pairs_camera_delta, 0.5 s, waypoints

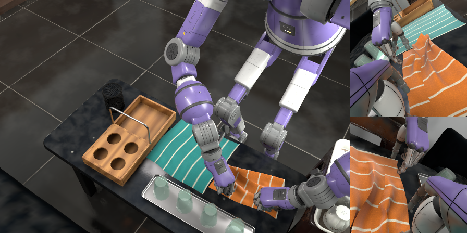R 159 235 1119, 0 62 79, 50 68 -53, 31, tips 15 15 125, 15 78 125, 6 43 74, -10 41 65. L 299 291 1075, 0 61 79, 96 22 -17, 30, tips 15 -16 125, 15 -78 125, 6 -44 74, -10 -40 66. Base. Camera 1485, 0 -62 -79

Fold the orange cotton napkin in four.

R: position x=+1 y=+9 z=+12 rotation rx=-0.1 ry=-0.1 rz=+0.0 grip=-1 thumb thumb_x=+0 thumb_y=+0 thumb_z=+0 index index_x=+0 index_y=+0 index_z=+0 middle middle_x=+0 middle_y=+0 middle_z=-1 ring ring_x=+0 ring_y=+0 ring_z=-1 | L: position x=+1 y=+9 z=+10 rotation rx=-0.2 ry=-0.1 rz=-0.1 thumb thumb_x=+0 thumb_y=+1 thumb_z=+0 index index_x=+0 index_y=+0 index_z=+0 middle middle_x=+0 middle_y=+0 middle_z=+0 ring ring_x=+0 ring_y=+0 ring_z=-1 | base forward=+0 left=+0 turn_left=+0.0
